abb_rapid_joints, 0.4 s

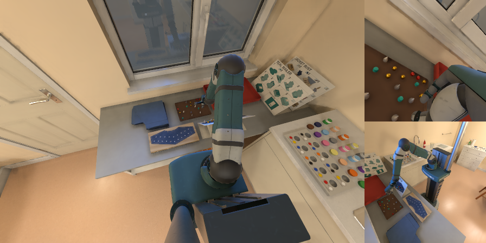R joints 15 53 109 -19 0, 599 -124 121, -1 0 -100, 97 -25 0, 10, tips 15 29 124, 15 64 125, 6 44 74. Torso joints 778. Base. Camera 7 161 933, 50 -9 -86, -19 -98 0
MoveAbsJ [14.5,53.1,108.7,-18.5,-0.4], vmax, fine, tool0;
g_MoveTo 9.6;
Set_thumb [15.1,29.5,124.2];
Set_index [15.1,64.2,125.1];
Set_middle [6.5,44.0,73.9];
Set_torso [778.1];
Set_base [0.0,0.0,0.0];

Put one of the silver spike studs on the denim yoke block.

MoveAbsJ [13.7,54.0,108.0,-18.9,0.0], vmax, fine, tool0;
g_MoveTo 9.7;
Set_thumb [14.8,29.2,123.8];
Set_index [14.5,64.7,125.2];
Set_middle [6.5,43.9,73.8];
